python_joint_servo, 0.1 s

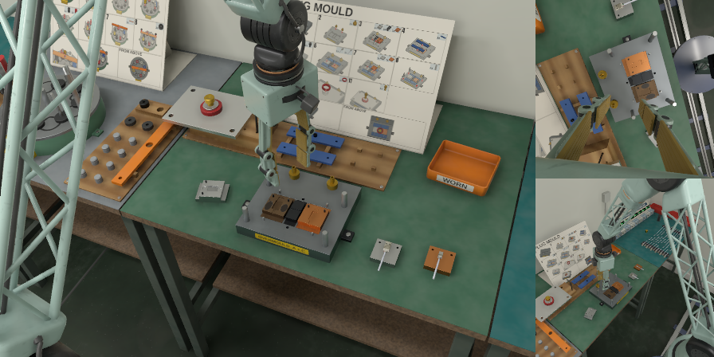R joints 7 29 121 1 28 -71, 658 -77 879, 2 1 -100, -89 46 -1, 71. Torso joints 34. Base. Camera -55 -458 1672, 60 36 -72, 44 -90 -9
arm.servo_j([0.126, 0.514, 2.118, 0.015, 0.494, -1.237])
arm.gripper.move(0.071)
torso.move(0.034)
base.move(0.000, 0.000, 0.000)

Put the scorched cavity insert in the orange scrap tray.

arm.servo_j([0.139, 0.494, 2.201, 0.000, 0.452, -1.538])
arm.gripper.move(0.055)
